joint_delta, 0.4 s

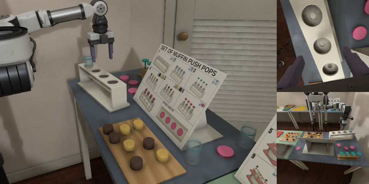R joints -92 96 81 97 83 98 82, 619 360 204, 0 0 -100, 100 4 0, 75. Torso joints 607. Base. Camera 268 -636 550, 43 78 -45, 88 -48 0

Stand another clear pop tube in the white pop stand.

R542504494614478485370500 B500500500
